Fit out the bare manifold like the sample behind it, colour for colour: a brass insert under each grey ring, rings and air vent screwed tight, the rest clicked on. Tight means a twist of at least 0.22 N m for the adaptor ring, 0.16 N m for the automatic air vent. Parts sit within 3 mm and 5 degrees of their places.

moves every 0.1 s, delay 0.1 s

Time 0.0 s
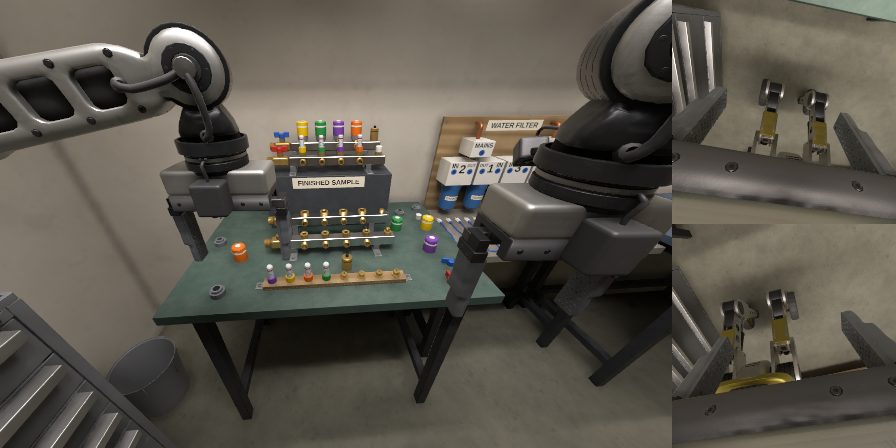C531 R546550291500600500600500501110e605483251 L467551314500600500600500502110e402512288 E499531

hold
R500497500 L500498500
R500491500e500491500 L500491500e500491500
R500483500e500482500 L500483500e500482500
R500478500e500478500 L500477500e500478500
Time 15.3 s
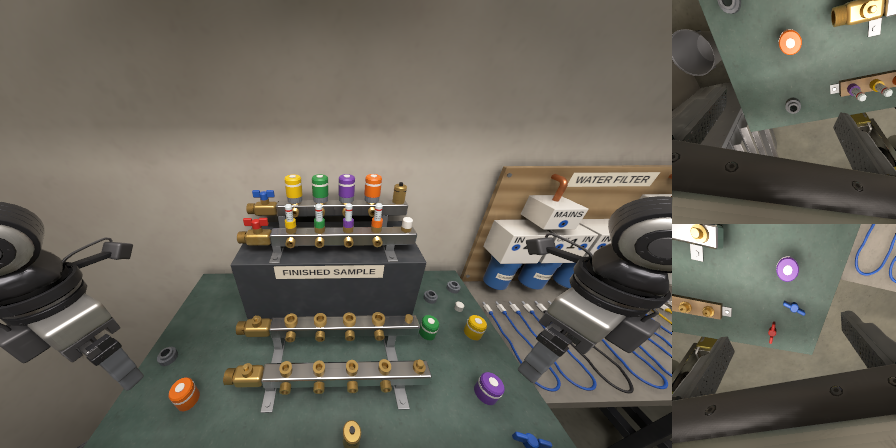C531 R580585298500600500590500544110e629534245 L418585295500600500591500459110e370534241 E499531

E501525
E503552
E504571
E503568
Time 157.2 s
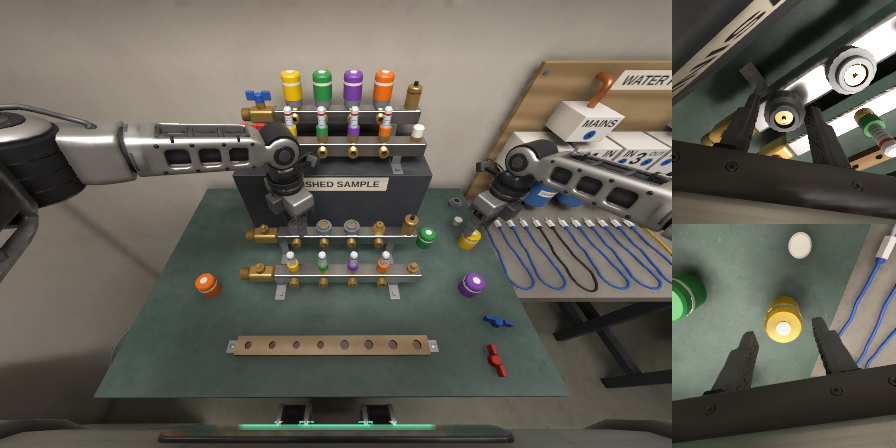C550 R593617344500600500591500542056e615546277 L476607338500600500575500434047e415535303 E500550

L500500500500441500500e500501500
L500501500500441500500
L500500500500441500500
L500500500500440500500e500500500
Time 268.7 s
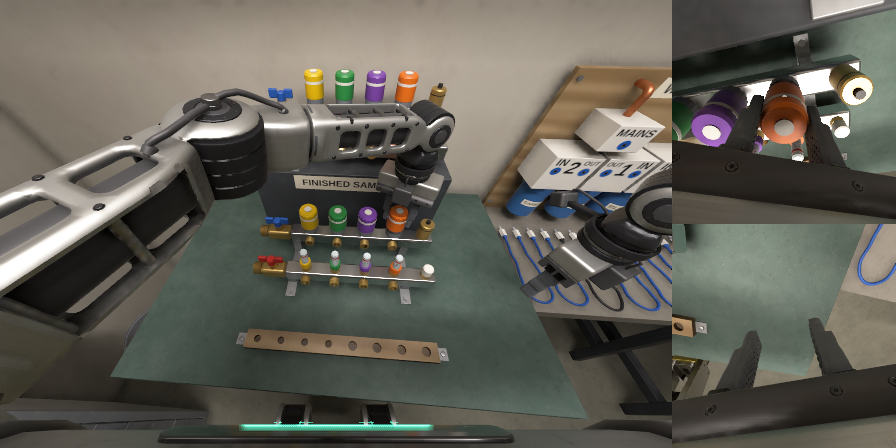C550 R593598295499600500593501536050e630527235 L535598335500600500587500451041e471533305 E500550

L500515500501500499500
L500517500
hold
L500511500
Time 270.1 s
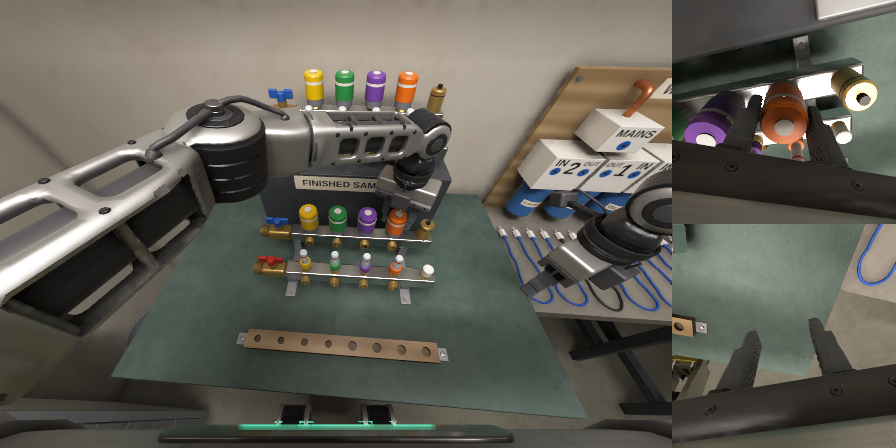C550 R593598296500600500593500536050e630527235 L535600336501600500587500451051e470534305 E500550

hold
L500498499
L500488500
L498477500501500500503
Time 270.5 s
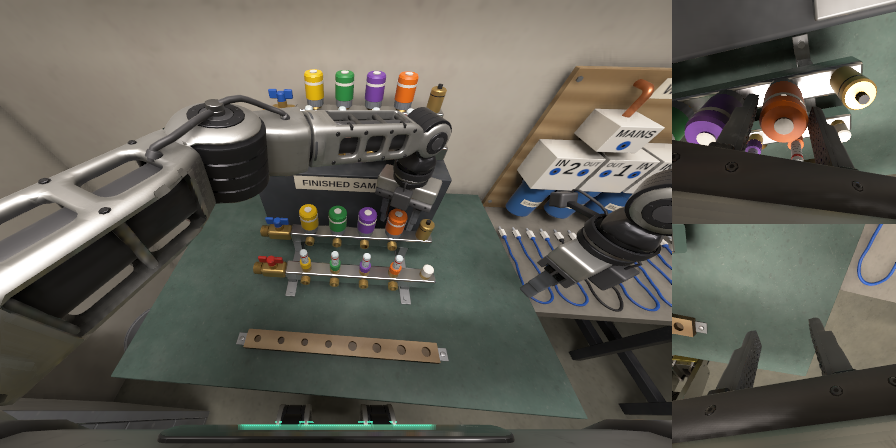C550 R593598296500600500593500536050e630527235 L535599335500600500587499451051e470534304 E500550

L492474498
L484477496500500500503
L468485493
L453493489499500500503
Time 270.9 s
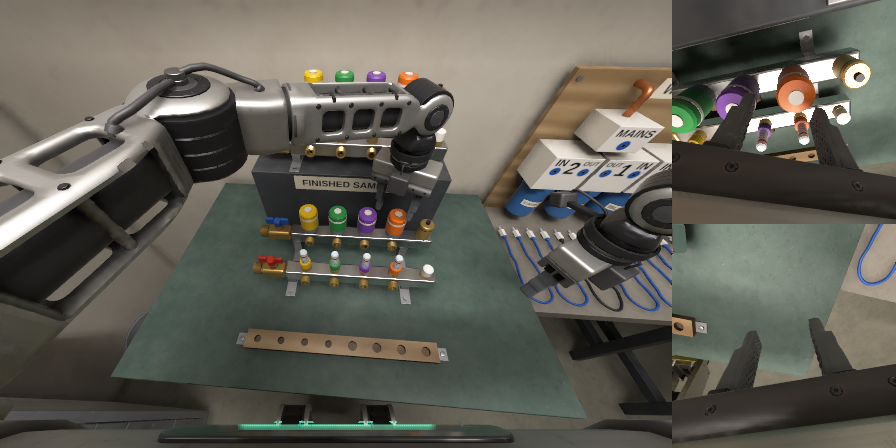C550 R593598296499600500593501536050e630528235 L530589334501600501587500451057e465529307 E500550

L442498486e437492506
L437501485500500501503
L436503484
L437505485499500500503
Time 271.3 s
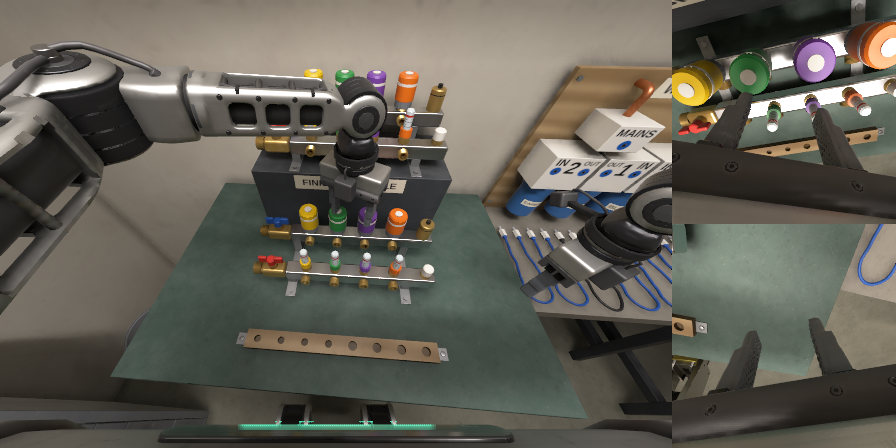C550 R593598296499600500593501536050e630527235 L505588328500600501587500451063e439525309 E500550

L436506485
L436507484499500501503e442498477
L436507485
L437507485499500500503
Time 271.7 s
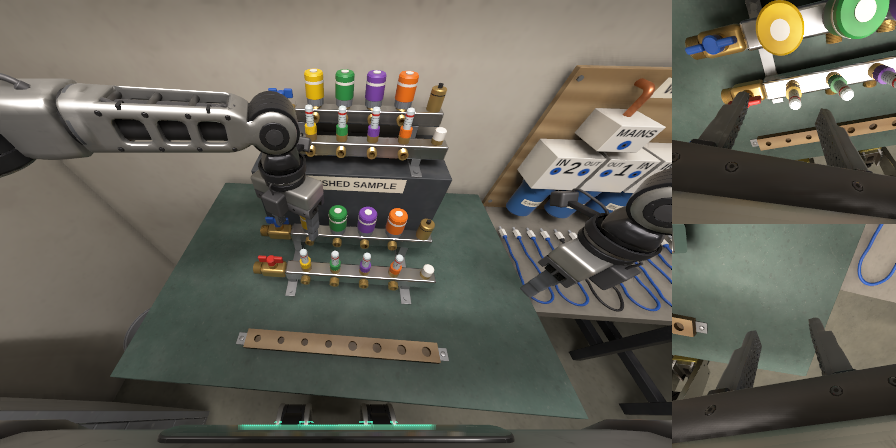C550 R593598295499600500593501536050e630527235 L477590322500600501587500451069e411525302 E500550

L437508485
L436509485500500501504
L437509485e458503451
L438508485e463502448
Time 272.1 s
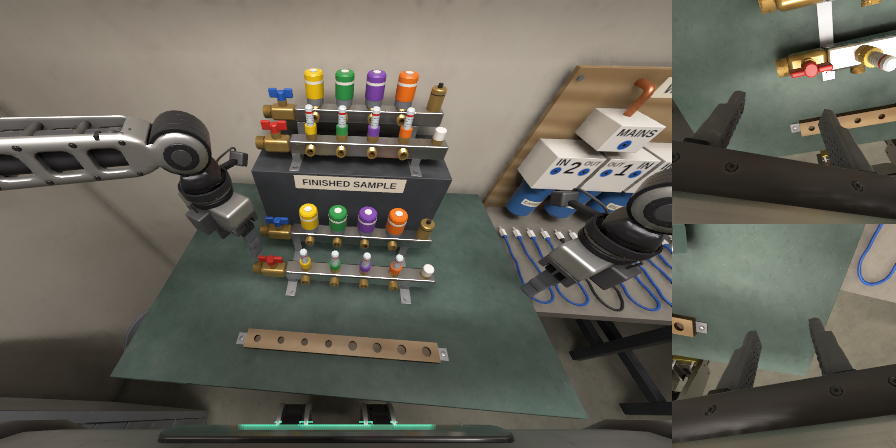C550 R593598296499600500593501536050e630527235 L449593315501600501587500452076e388527284 E500550

L440508485e470504446
L444509486499500500504e477504449
L456507490e485503462
L470505493500500501500
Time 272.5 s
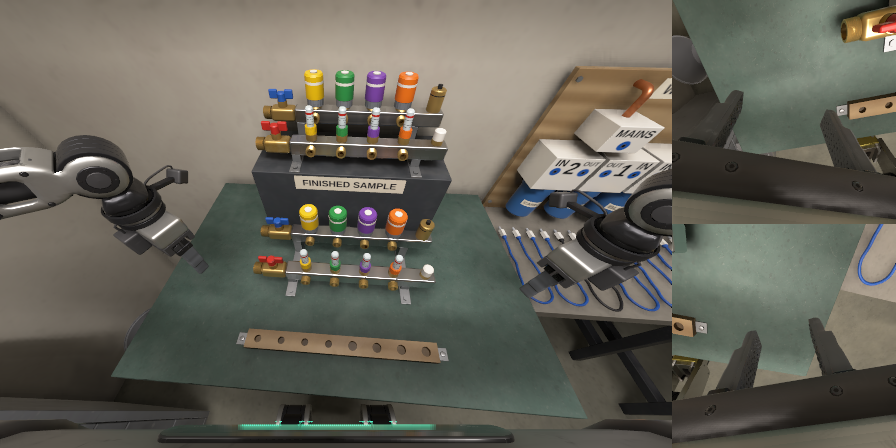C550 R593599296499600500593500536050e630528235 L424598309501600500587499452080e374529261 E500550

L485503497
hold
hold
L500500500
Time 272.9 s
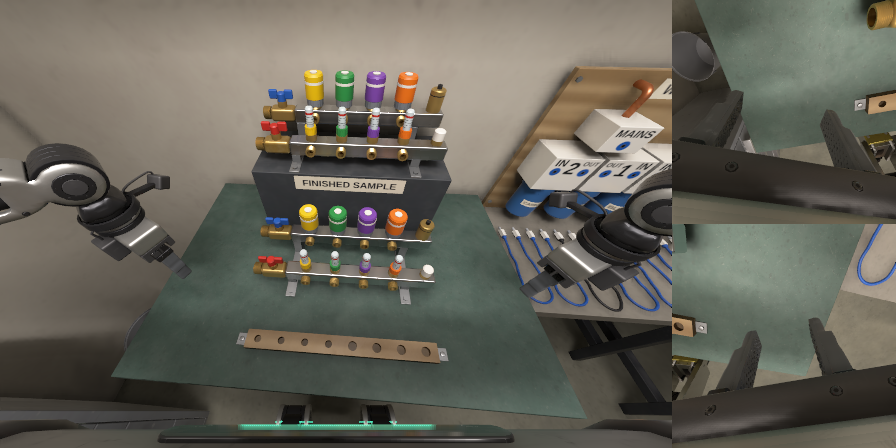C550 R593599296499600500593500536050e630528235 L418599308500600500587500451080e372529254 E500550

hold
hold
hold
hold
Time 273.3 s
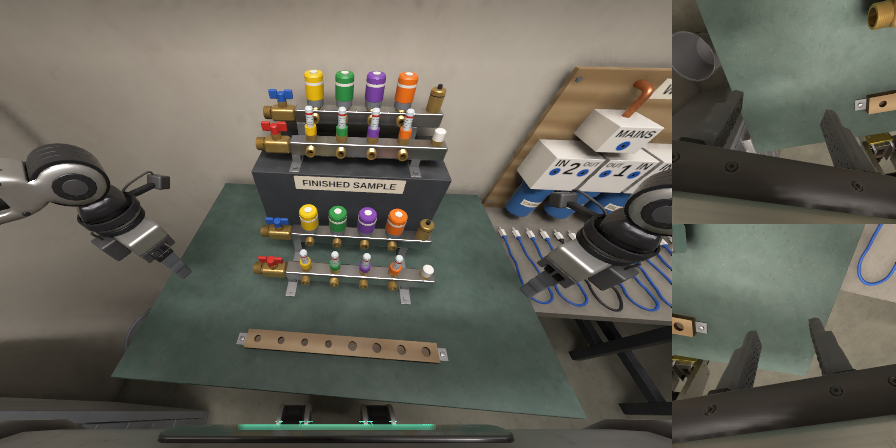C550 R593599296500600500593500536050e630528235 L418599308500600500587500451080e372529254 E500550

hold
hold
hold
hold
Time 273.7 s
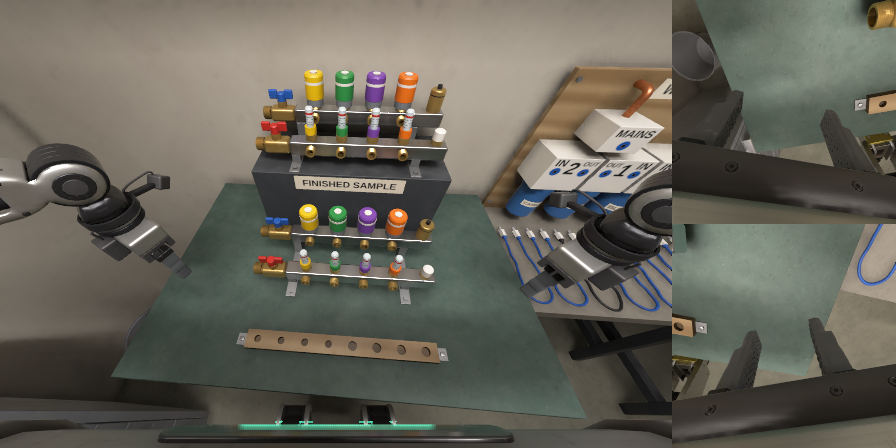C550 R593599296499600500593500536050e630528235 L418599308500600500587500451080e372529254 E500550

done
